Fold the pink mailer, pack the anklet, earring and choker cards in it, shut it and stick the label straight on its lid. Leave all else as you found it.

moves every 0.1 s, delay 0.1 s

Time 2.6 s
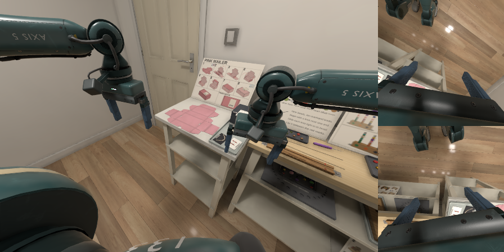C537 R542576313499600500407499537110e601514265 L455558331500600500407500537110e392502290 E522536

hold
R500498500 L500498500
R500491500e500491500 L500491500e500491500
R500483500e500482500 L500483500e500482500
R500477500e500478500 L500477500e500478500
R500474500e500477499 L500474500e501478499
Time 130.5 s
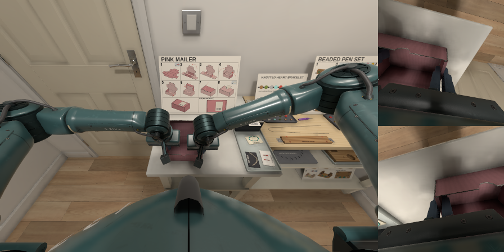C546 R511618325503597526400502501007e578534308 L477613326499596529400498503006e404551301 E500546

L493522497499499503500
L492520496
L491518496
L491516497
hold
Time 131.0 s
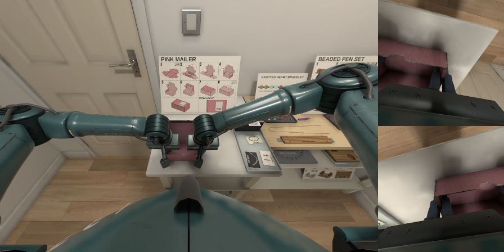C546 R511618324503597526400502501007e578534308 L477617325500596529400499503007e403553300 E500546

hold
R501504500 L496507500
R500503500499500498518 L499502502498499503518
L500500502
hold
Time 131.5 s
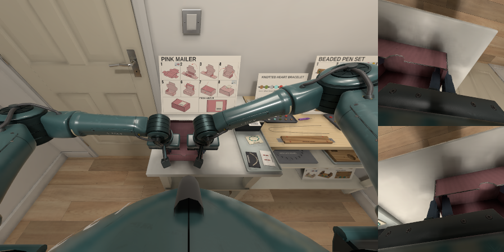C546 R511618324503597526400503501010e578534308 L477618325498596528400497503010e404553301 E500546

hold
R499501500500500500500 L499497501
R499486500 L500481501
R500470500 L501465500500499500536
R504463500499500500500 L499463500499497498500
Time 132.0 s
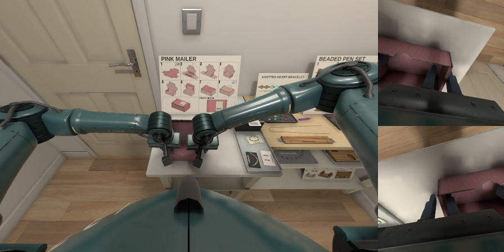C547 R511615324504597525400504501025e578533308 L477614325497596527400496502024e405551301 E500546

R510465498497500501500 L496472500497494495500
R524474497494500503500 L492484501496491492500
R537485495492500504540 L490493501495488490500
R543493500493501503540 L490497500495486488500
R543499507496500502540 L489497501495486488500
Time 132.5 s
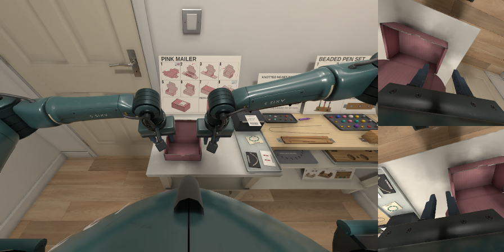C547 R521600323500598518400500501025e592525301 L474601325504597522401507489060e398547298 E500546

R543503513498500500540 L488497501494486488500
R544504515499500500540 L489498501494486488500
R544504516499500500534e524503478 L489497501495486488500
R543504516499500499500 L489497501495486488500
R543504516499500499500 L488497501494486488500
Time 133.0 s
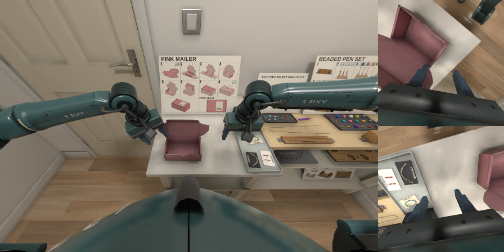C547 R545600329498599514400498501070e610527287 L468599326521597515411526461060e387549288 E500546

R544505516 L489497502494486488500
R544505516499500500500 L492497503492487489500
R540504515 L495497504491488490500
R525503510 L497497505490488489500
L497497504490488489500
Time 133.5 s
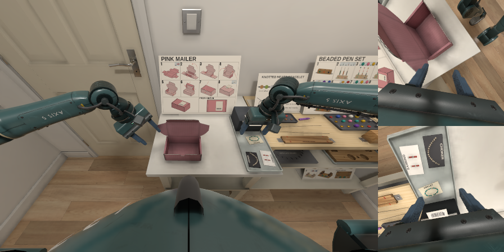C547 R568602338498599512400498501086e619531278 L463597327538592510431535437060e380550280 E500546

R500500500 L497497504490488489500
L497497504490488489500
R500500500 L497497504489488490500
L497497505490488490500
L497497505490488489500
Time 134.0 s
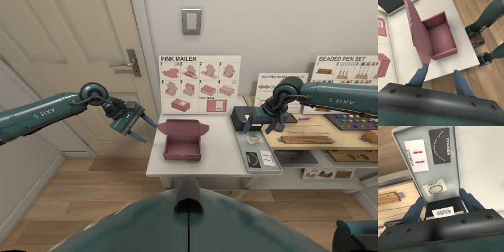C547 R570602339499599512400498501086e620531277 L462595330555584503455532417060e377552276 E500546

L497497505490488489500
L499497505489488489500
L502498506488490490500
L504498508487490490500
L505498508487491490500
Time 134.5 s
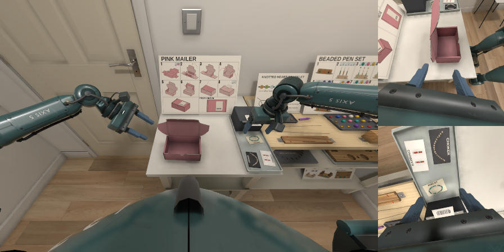C547 R570602339499599512400499501086e620531277 L461594333570571500481520404060e376554273 E500546

L504498508487491490500
L504499507488491490500
L502499505493494494500
L501500501498498498500
hold
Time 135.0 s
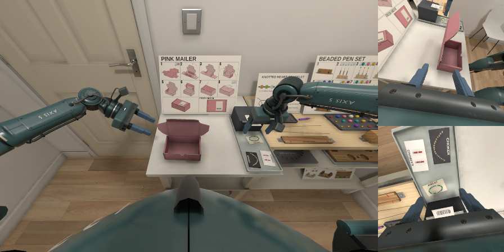C547 R570602339499599512400499501086e620531277 L463593336581559498498500400060e378557274 E500546

L500500500
hold
hold
L500500499
hold
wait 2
